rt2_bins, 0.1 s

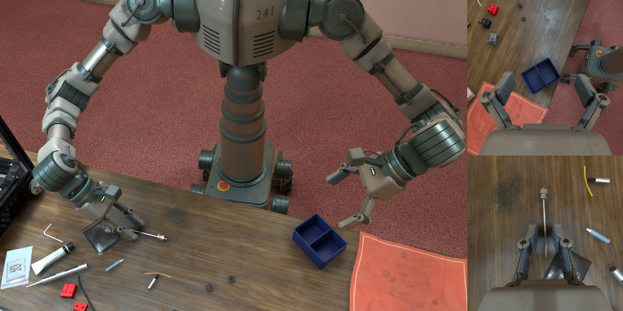R 506 -187 19, 9 64 -76, 99 -14 0, 25. L 459 253 162, 14 -61 -78, -98 -22 -1, 96. Base. Camera 890 121 793, -64 -11 -76, -16 99 -1

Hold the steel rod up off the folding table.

0 128 128 128 128 128 128 251 128 128 128 128 128 128 0 128 128 128
